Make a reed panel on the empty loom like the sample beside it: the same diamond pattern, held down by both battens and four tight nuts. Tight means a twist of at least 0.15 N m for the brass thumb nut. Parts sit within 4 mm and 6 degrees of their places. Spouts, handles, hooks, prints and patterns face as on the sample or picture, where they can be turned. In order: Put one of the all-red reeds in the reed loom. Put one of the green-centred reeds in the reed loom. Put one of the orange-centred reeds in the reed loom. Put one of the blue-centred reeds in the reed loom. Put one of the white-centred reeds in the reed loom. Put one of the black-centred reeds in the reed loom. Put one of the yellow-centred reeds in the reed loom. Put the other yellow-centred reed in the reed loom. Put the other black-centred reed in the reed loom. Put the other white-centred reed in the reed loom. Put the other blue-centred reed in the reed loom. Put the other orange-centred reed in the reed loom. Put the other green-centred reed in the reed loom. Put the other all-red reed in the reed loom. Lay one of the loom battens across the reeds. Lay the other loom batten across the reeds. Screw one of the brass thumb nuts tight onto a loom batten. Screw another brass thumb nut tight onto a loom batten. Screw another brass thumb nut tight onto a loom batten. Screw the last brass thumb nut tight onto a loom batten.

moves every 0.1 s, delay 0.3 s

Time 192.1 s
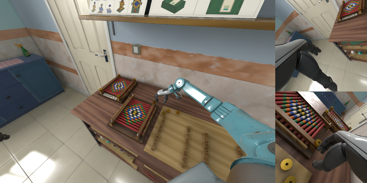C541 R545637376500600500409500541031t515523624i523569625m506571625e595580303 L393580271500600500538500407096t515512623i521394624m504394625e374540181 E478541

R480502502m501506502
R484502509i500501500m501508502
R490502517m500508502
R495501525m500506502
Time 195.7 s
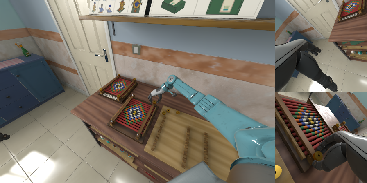C541 R533637380500600500400500510025t515527624i524568626m506567625e576577315 L393580271500600500538500407096t515512623i521394624m504394625e374540181 E478541

R500501500500521499500t502522493i498490497m500490496
R501501499500532499500t504535485i497485494m499485493
R500501499500536500500t505539481i497481493m499482492
R500500499500536501500t505537482
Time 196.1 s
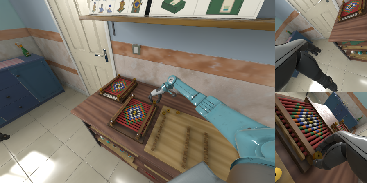C541 R534637380501600500403501523021t515528625i524565625m506564625e581579312 L393580271500600500538500407096t515512623i521394624m504394625e374540181 E478541

R499500500500536501500m499482492
R498500499500536500500
R498500499500537500500t505535484i497482493
R498500500500537501500t504532485m501484492
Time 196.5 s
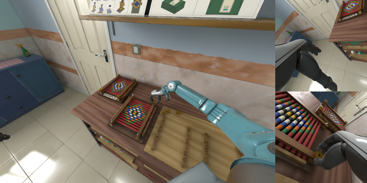C541 R534637380501600500427501568018t515531624i524565625m506564625e590582305 L393580271500600500538500407096t515512623i521394624m504394625e374540181 E478541

R499500501500537501500t504531486i497484494m501485493
R499500500500537500500t504530487
R498500500500537500500t504530488i497486495m499486494
R498500500500537500500t504529488
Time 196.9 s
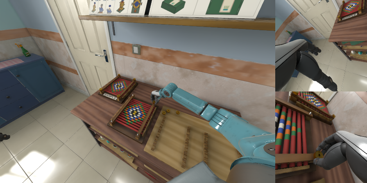C541 R533637380500600500470500596019t514530624i524564625m506564625e589587302 L393580271500600500538500407096t515512623i521394624m504394625e374540181 E478541

R498500500500537500500
R499500501500532500500
R499499501499523500500t504531487i498484495
R499499500499515499500
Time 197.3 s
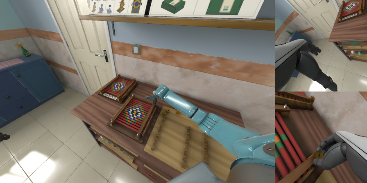C541 R533637380500600500522500598019t514530624i524565625m505564625e578593302 L393580271500600500538500407096t515512623i521394624m504394625e374540181 E478541

R499500500499513499500t504532486m500485493
R499500501500512500500
R499500501500512500500t504530487
R499500501499517500500
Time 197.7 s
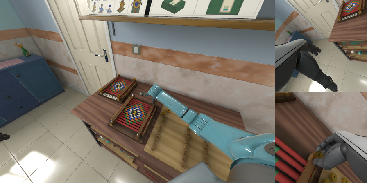C541 R533637380500600500547500588019t514530624i524564625m505564625e570594303 L393580271500600500538500407096t515512623i521394624m504394625e374540181 E478541

R499500501499527500500t505529488i497486495m500486494e472495510
R499500501499534500500
R499500501500536500500
R499499500500529500500
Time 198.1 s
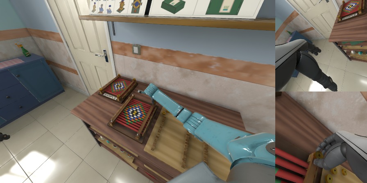C541 R533637380500600500568500573019t514530624i524564625m506564625e562594305 L393580271500600500538500407096t515512623i521394624m504394625e374540181 E478541

R499499500499515500500
hold
hold
Rt503523492i498489497m500489496
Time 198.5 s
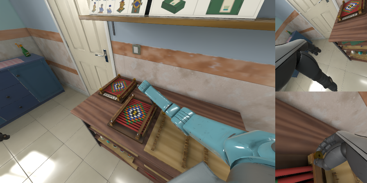C541 R533637380500600500591500542019t514530624i524564625m506564625e551590308 L393580271500600500538500407096t515512623i521394624m504394625e374540181 E478541

Rt501508498i499496499m500496499
Rt500499500i500501500m500501500
R500500500500497500500t500499500i500501500
R499500500500478500500t500498500i500501500m500502500
R500500500500457500500t500498500i500502500m500502500e546513487
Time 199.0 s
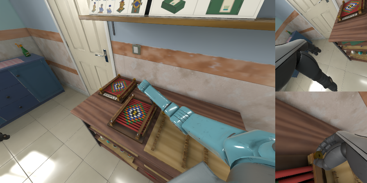C541 R533637380500600500591500542021t514529624i523566626m506565625e551590309 L393580271500600500538500407096t515512623i521394624m504394625e374540181 E478541

R500500499499446500500t500494500i500505500m500505500
R501501498499444500500m500505499
R501501498499443501500t501496500i500502500m501503500
R501500499500443501500t501499500e552485493
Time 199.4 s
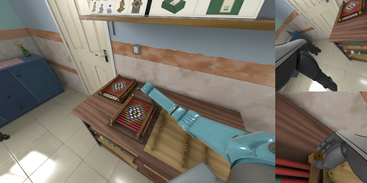C541 R533637380501600500560500580027t514526624i524568626m506568626e566593305 L393580271500600500538500407096t515512623i521394624m504394625e374540181 E478541

R502500500500444501500
R502501500499445501500m500499500
R502500501499449501500
R502499502500454501500
